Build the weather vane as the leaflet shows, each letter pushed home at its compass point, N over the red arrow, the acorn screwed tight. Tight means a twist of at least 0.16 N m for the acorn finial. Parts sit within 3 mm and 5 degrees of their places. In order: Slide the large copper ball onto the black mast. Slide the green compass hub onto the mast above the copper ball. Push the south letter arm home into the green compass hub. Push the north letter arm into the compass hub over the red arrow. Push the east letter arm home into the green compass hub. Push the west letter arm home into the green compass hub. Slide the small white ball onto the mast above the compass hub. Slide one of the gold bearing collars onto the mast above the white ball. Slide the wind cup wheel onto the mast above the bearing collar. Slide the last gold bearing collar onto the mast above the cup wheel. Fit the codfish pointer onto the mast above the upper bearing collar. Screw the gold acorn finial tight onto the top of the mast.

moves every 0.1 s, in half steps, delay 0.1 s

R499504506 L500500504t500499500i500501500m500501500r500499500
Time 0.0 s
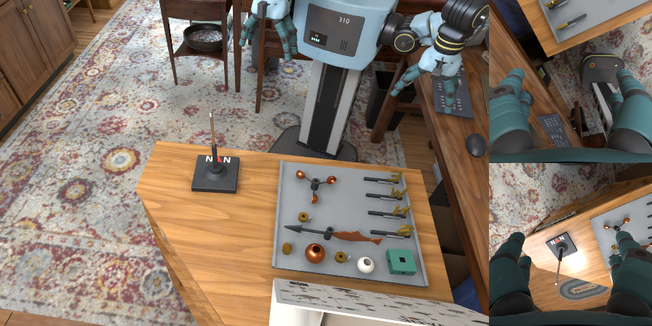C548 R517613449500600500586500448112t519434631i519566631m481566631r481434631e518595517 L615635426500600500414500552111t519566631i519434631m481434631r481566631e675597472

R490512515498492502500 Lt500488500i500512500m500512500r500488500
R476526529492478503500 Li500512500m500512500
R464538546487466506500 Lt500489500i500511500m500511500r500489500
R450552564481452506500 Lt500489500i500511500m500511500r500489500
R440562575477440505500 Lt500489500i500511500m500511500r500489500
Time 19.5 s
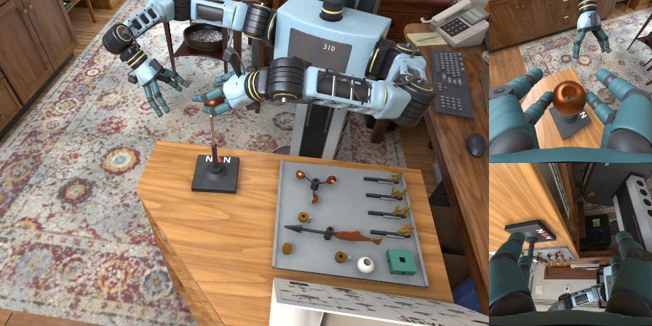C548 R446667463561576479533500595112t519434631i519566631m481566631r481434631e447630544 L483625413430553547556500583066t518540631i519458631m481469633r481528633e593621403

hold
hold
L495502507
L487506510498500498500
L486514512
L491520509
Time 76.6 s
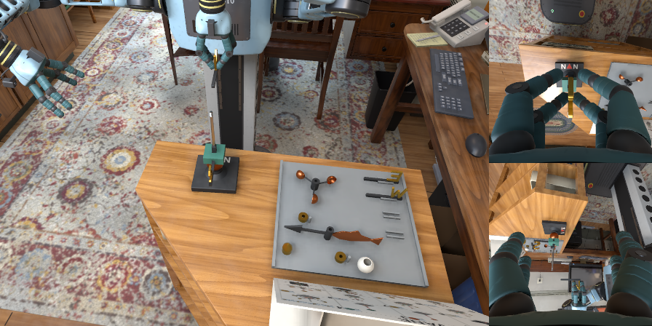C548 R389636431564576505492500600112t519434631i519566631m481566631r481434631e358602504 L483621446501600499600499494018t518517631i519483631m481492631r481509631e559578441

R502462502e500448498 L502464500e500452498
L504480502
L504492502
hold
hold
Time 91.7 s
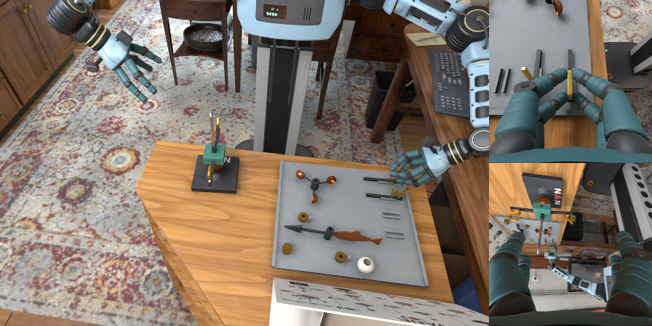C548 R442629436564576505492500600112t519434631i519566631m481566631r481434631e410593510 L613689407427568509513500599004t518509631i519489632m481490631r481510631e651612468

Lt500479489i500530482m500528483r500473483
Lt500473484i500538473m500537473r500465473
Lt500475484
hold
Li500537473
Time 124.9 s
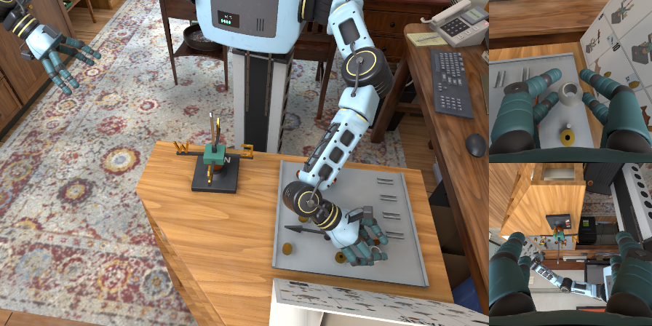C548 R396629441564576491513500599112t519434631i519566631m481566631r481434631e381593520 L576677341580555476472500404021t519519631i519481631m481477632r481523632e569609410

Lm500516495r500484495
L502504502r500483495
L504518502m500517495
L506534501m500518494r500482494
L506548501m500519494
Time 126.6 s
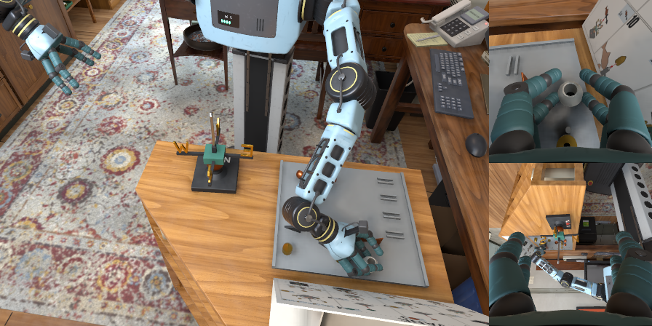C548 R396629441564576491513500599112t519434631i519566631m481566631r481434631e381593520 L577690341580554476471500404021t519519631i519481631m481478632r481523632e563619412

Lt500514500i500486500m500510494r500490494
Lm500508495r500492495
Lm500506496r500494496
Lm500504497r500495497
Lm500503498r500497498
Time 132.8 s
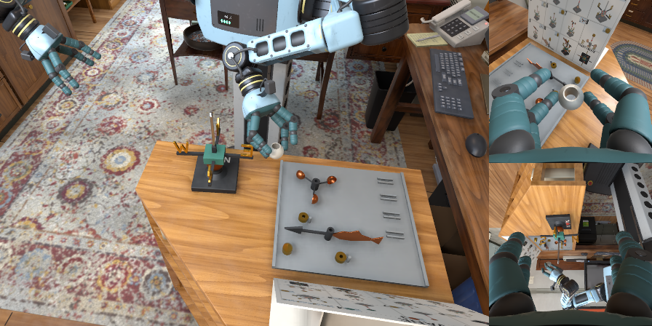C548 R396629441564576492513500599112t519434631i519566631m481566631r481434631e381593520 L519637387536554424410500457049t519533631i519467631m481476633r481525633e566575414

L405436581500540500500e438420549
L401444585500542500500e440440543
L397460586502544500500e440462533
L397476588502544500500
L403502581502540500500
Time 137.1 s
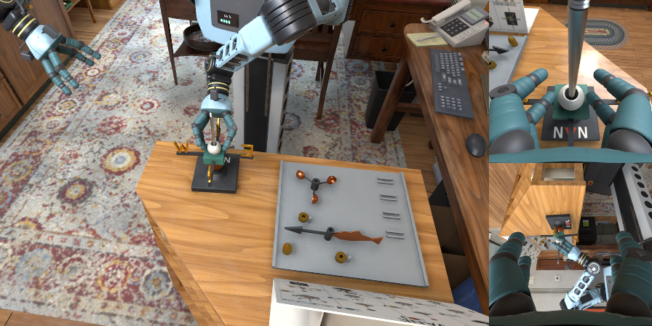C548 R396629441564576491513500599112t519434631i519566631m481566631r481434631e381593520 L482665413494555417400500507058t519537631i519463631m481469633r481533633e525582422

Lt500498500m500497499
L503496510r500499499
L505484529m500501500
L505472545
L505466555
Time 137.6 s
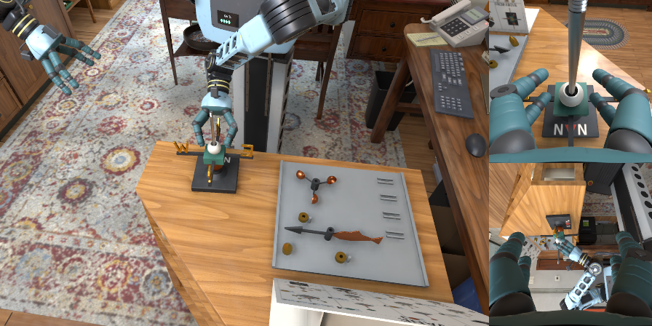C548 R396629441564576491513500599112t519434631i519566631m481566631r481434631e381593520 L482664415494555417400499507055t519535631i519464631m481464631r481535631e524582422

L506472547
L506484531
hold
hold
hold
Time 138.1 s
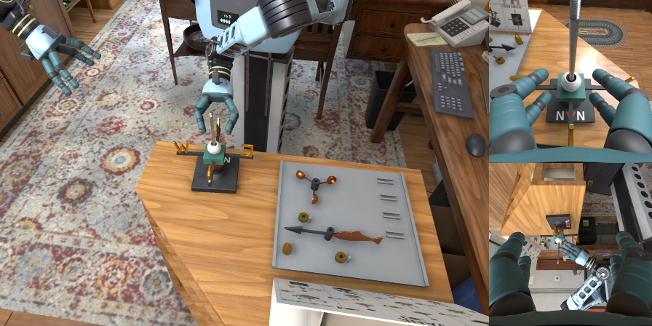C548 R396629441564576491513500599112t519434631i519566631m481566631r481434631e381593520 L482659422494555417400499507055t519535631i519464631m481465631r481535631e523580424

hold
L527494513502492500500t500495500i500505500m500505500r500495500
L555486527502484500500e512486497
L588478539504476500500t500495500i500505500m500505500r500495500e513462508
L612474542506468501500t500495500i500505500m500505500r500495500e514442518
L627476534506460501500t500496499i500506499m500506499r500495499e520430521
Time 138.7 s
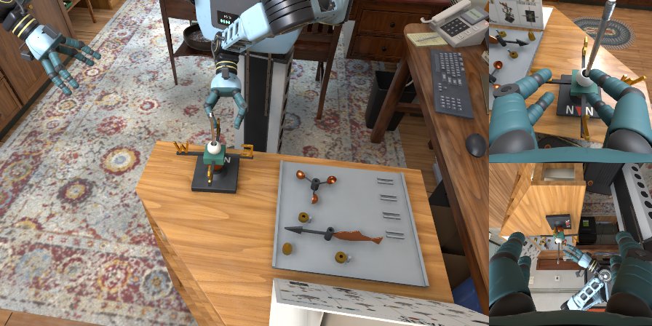C548 R396629441564576492513500599112t519434631i519566631m481566631r481434631e381593520 L491657426501557418400499499045t519530631i519469631m481469631r481530631e524579424

L633480516508454501500t500488497i500518495m500518495r500482495e539434511
L626490491508450501500t500496499i500507499m500507499r500493499e560450491
L617498466508450501500t500502501i500497501m500497501r500503501
L602510438508448501500
L589518416510448501500
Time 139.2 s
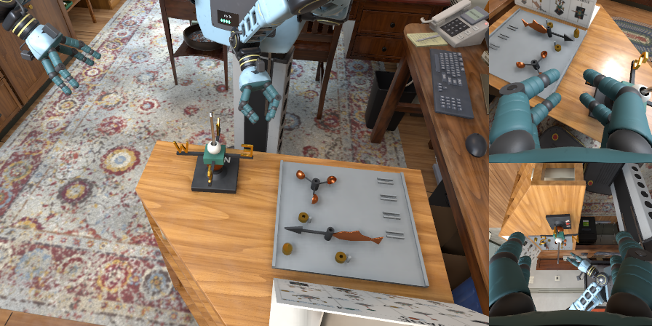C548 R396629441564576491513500599112t519434631i519566631m481566631r481434631e381593520 L518654425527562426406499465034t519526631i519475631m481476631r481524630e536567423

L575526396510450503500e617508462
L566532385508450503500e613516465
L560536374507452505500e602526472
L556538370505454505500e602544470
L555538368505454507500e600568470
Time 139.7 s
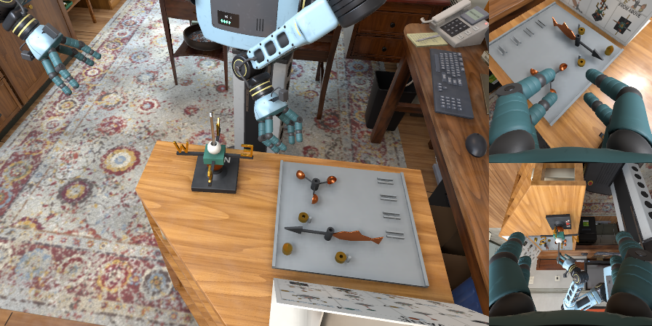C548 R396629441564576491513500599112t519434631i519566631m481566631r481434631e381593520 L531659405547566442422500437037t519527631i519473631m481473631r481527631e553569417

L555540368505456507500e596588471
L554550376503458506500e577594477
L550560391503464504500e553594482
L538572420502474502500e524582487
L526576451500484502500e507570491
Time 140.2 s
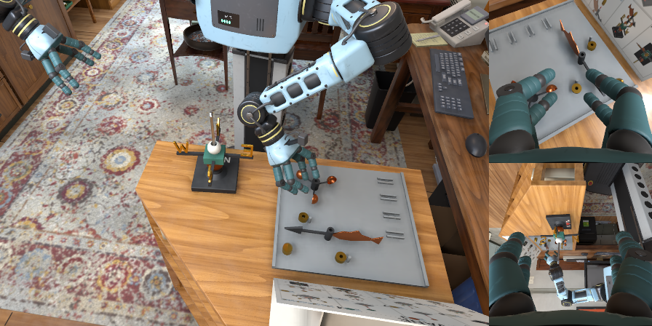C548 R396629441564576491513500599112t519434631i519566631m481566631r481434631e381593520 L540669380559571460444501417037t519527631i519473631m481473631r481527631e570586411

L515560476498492502500e501548494
hold
hold
hold
hold
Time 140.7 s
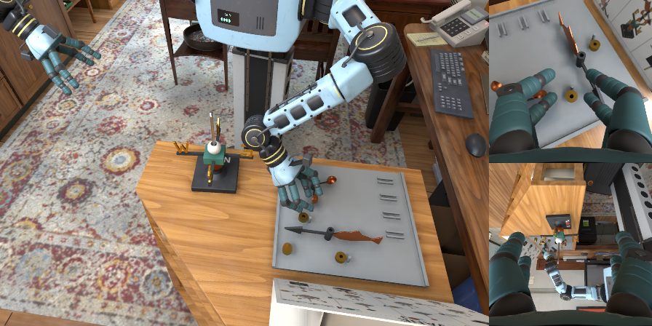C548 R396629441564576491513500599112t519434631i519566631m481566631r481434631e381592520 L543677376561571463448500414037t519527631i519473631m481473631r481527631e571596410

hold
Re500508496 L504526499
L506548497
Re500506496 L507566495e494546499
L507568495e494550499
Re500496496 L506560497e498544502
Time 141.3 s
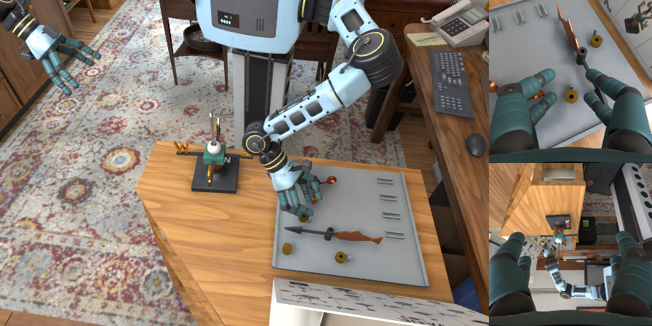C548 R396629442564576491513500599112t519434631i519566631m481566631r481434631e381593520 L543683375561571463448500414037t519527631i519473631m481473631r481527631e570600410

L506548499
L506530499
hold
hold
hold
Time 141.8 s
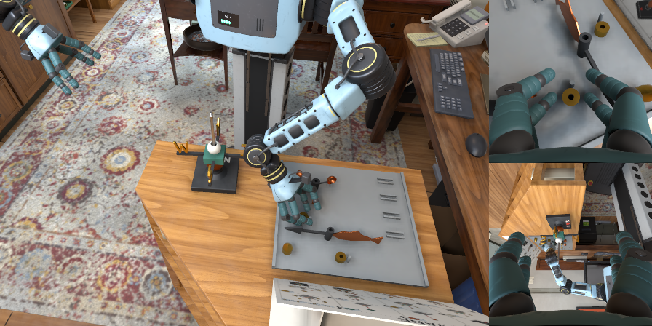C548 R396629441564576491513500599112t519434631i519566631m481566631r481434631e381593520 L544692375561571463448500414037t519527631i519473631m481473631r481527631e569607410

hold
Lm500507502r500494502
Lm500509500r500492501
Lm500510500r500491500
Lm500512498r500489499
Lm500511498r500489498
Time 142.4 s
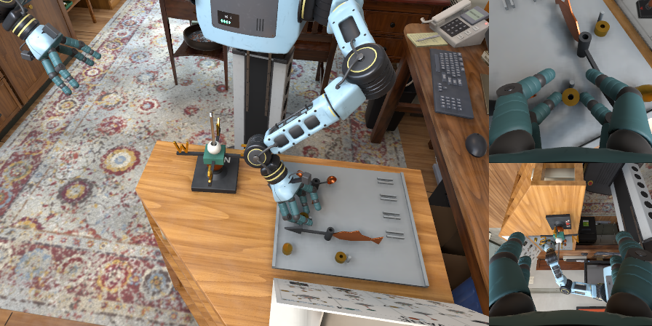C548 R396629441564576491513500599112t519434631i519566631m481566631r481434631e381593520 L544692375560571463448500415037t519527631i519473631m481481632r481520632e569607410

Lm500512497r500488497
Lr500488497
hold
hold
L502478502
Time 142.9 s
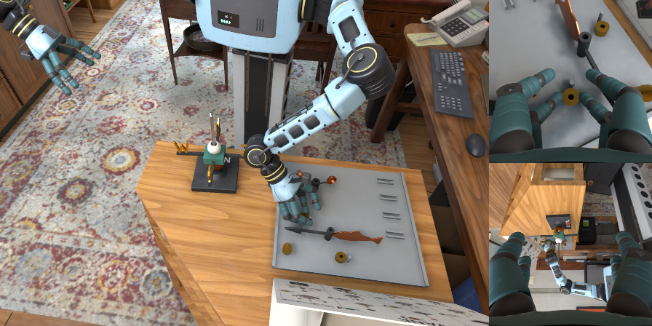C548 R396629441564576491513500599112t519434631i519566631m481566631r481434631e381593520 L544692375560571463448500415037t519527631i519473631m481483632r481519633e569607410

L500452502
L495426505500502500500
L489412511500506500500
L473406523500516500500
L455406535500524500500
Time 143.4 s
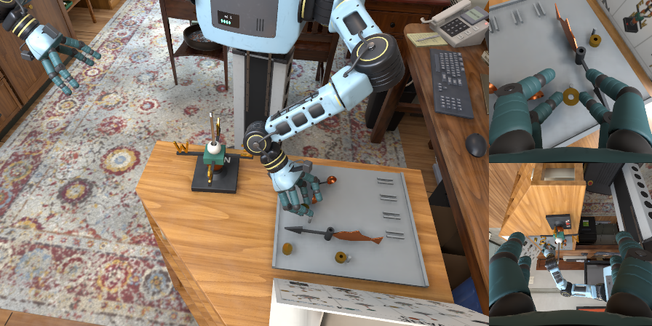C548 R396629441564576492513500599112t519434631i519566631m481566631r481434631e381593520 L543680375559571462446499416037t519527631i519473631m481483632r481519633e572601410

L440408547500532498500
L429410554500538498500
L422410557500540498500e475444503
L422412559500542500500e473444505
L422412561500542500500e469444506
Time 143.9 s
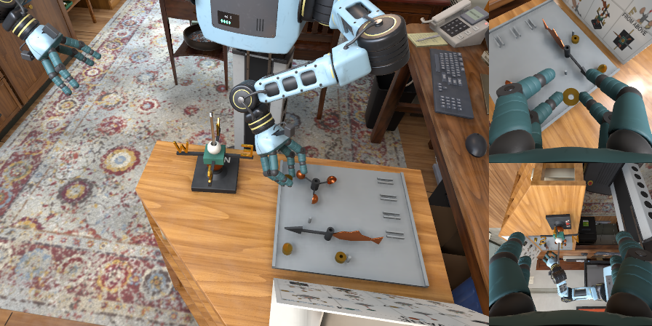C548 R396629441564576492513500599112t519434631i519566631m481566631r481434631e381593520 L529661385548571449428499431037t519527631i519473631m481483632r481519633e572591411

L422412561500542500500e469444508
L422414561500542498500e458428515
L420414559500542500500e455420523
L420414559500542500500e454408533
L418418560500544500500e458418533
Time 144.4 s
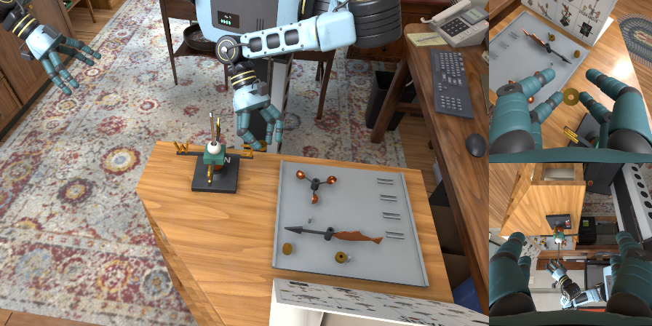C548 R396629441564576492513500599112t519434631i519566631m481566631r481434631e381593520 L512643396531571436411499455037t519527631i519473631m481483632r481519633e565579413

L418424562500544500500e460434531
L416432564500546500500
L414446564500546500500
L414462564502546500500
L418486560502544500500
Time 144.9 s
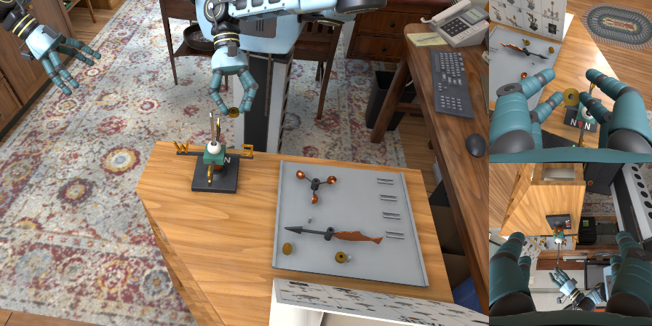C548 R396629441564576492513500599112t519434631i519566631m481566631r481434631e381593520 L494628409510570430401500485037t519527631i519473631m481483632r481519633e556566418

L429506554500540500500
L451514536500528502500
hold
L493506509
hold
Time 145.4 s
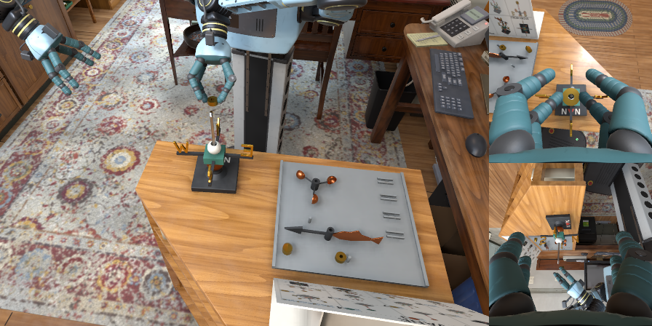C548 R396629441564576491513500599112t519434631i519566631m481566631r481434631e381593520 L482628417495570429400500507037t519527631i519473631m481483632r481519633e548565420

hold
hold
L501502490
L501504478
L499508472502500498500
L499514476
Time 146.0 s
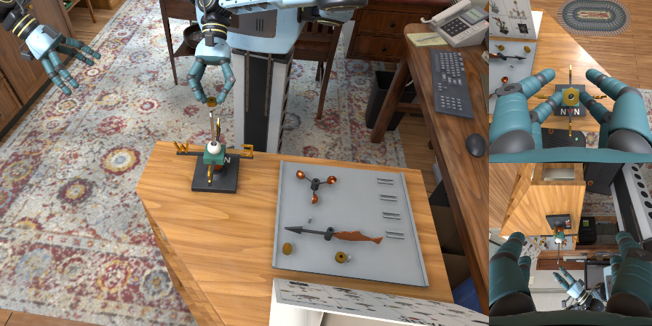C548 R396629442564576491513500599112t519434631i519566631m481566631r481434631e381593520 L482628415495571429400499507037t519527631i519473631m481483632r481519633e548566420

L500520486
L501526494
L502540498
L504554500
L502566500
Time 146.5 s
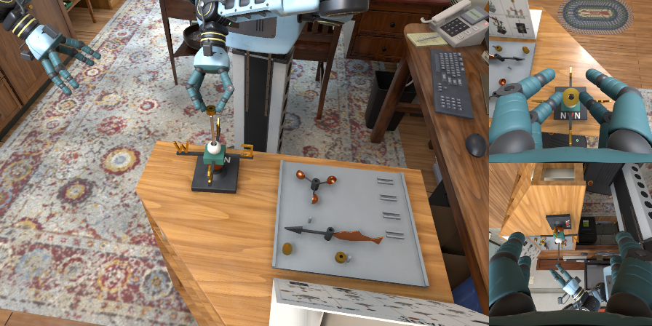C548 R396629441564576491513500599112t519434631i519566631m481566631r481434631e381593520 L481632412496571430400500507037t519527631i519473631m481483632r481519633e548568418

L504576502e477524493
L502580502
L504582502
L502580502
L504576502500502502500
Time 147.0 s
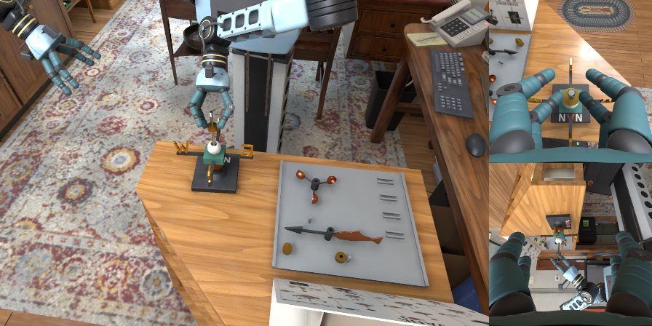C548 R396629441564576491513500599112t519434631i519566631m481566631r481434631e381593520 L481647412496571430400500507037t519527631i519473631m481483632r481519633e543574417

L504562502
L504544502
L502526502
hold
hold
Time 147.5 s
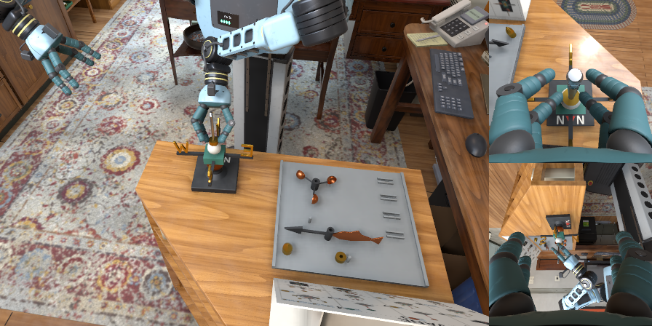C548 R396629441564576491513500599112t519434631i519566631m481566631r481434631e381593520 L481659412495571430400500507037t519527631i519473631m481483632r481519633e539580416

hold
hold
Lm500505499r500494499
Lm500501500r500501500
Lt500502500i500498500m500498500r500502500
Lt500505500i500495500m500496499r500504499
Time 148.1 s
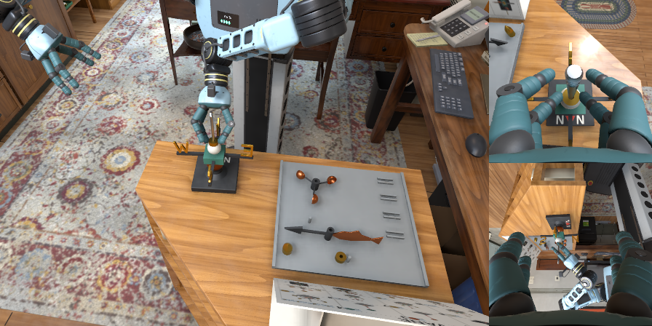C548 R396629441564576491513500599112t519434631i519566631m481566631r481434631e381593520 L481659412494571430400500507037t519527631i519473631m481482633r481521633e539580416

Lm500489499r500510499
Lt500501500i500499500m500489499r500510498
Li500501500m500492499r500506499
Lt500498500m500497499
L505492509r500499500
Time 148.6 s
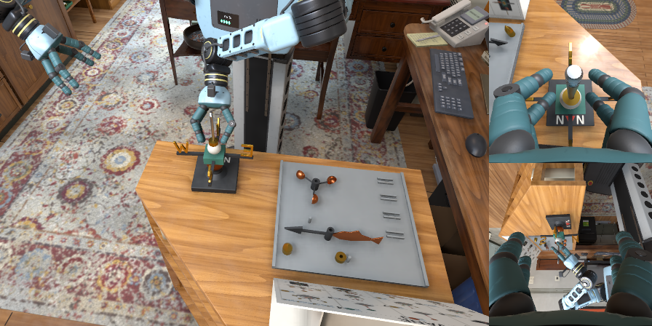C548 R396629441564576491513500599112t519434631i519566631m481566631r481434631e381593520 L481659412494571430400500507044t519530631i519470631m481471631r481530632e539580416

L505478525
L505464539
L506458547
L505462539r500500499
hold
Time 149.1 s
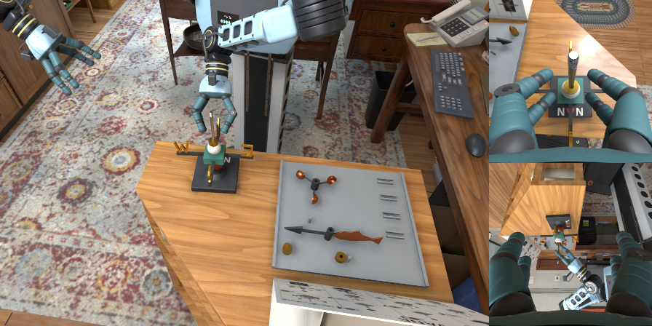C548 R396629441564576491513500599112t519434631i519566631m481566631r481434631e381593520 L482653418494571430400499508042t519529631i519470631m481471631r481529632e538578417

L503490510
hold
hold
hold
L521504525500494500500t500496500i500505500m500504500r500496500
L543506548500490500500t500493499i500511498m500510498r500490498
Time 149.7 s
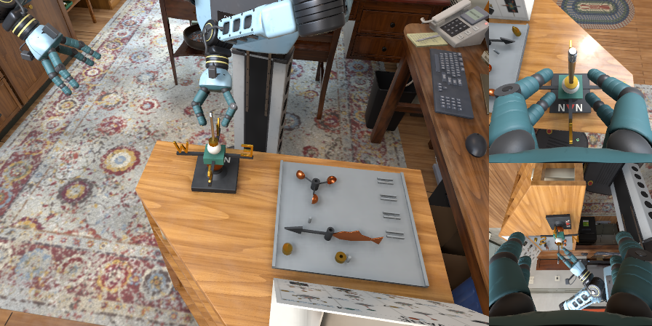C548 R396629441564576491513500599112t519434631i519566631m481566631r481434631e381593520 L482651420494571430400500508042t519529631i519470631m481471631r481529631e538576417

L570510571500482500500t500497500i500504500m500504500r500496500e483498506
L589512581500474500500t500491498i500513497m500513497r500488497e471480521
L607518578502460498500t500501501i500498501m500498501r500502501e466464532
L615522562502446498500e473472525
L619528535502432498500t500504501
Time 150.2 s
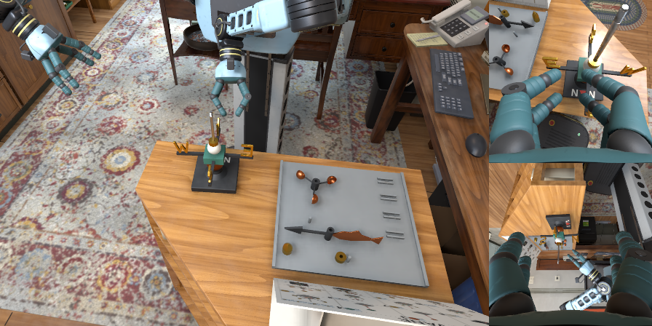C548 R396629441564576492513500599112t519434631i519566631m481566631r481434631e381593520 L495653432503571430400499494023t519521630i519481630m481481630r481520629e534575420

L618532506504424500500
L612534477504418500500
L604536458504414500500
L594536443504414500500
L587536434504414502500
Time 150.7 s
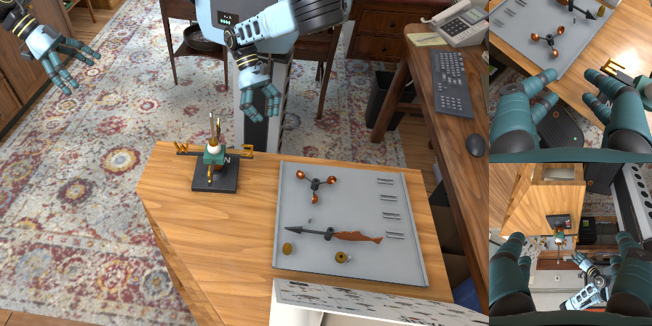C548 R396629441564576491513500599112t519434631i519566631m481566631r481434631e381593520 L518659434536573442416499446033t519525631i519476631m481475631r481525631e539576417

L584536426502414502500
L582536421502414502500
L582536419502414502500e604516491
L583536417501416504500e599516498
L583536417500416504500e595522502
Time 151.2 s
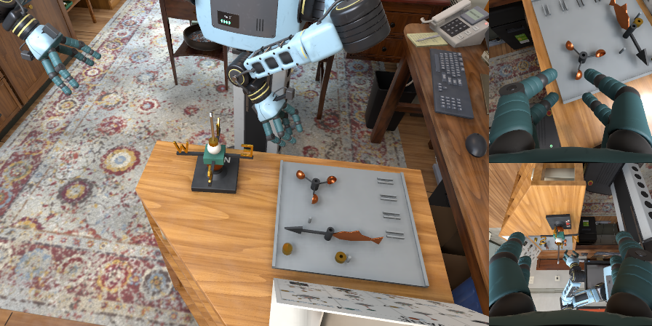C548 R396629441564576491513500599112t519434631i519566631m481566631r481434631e381593520 L535665419561575474461500408033t519525631i519476631m481475631r481525631e560581412

L583534417498418504500e598542504
L578532425498424502500
L571528434498434502500
L550520456498456502500
hold
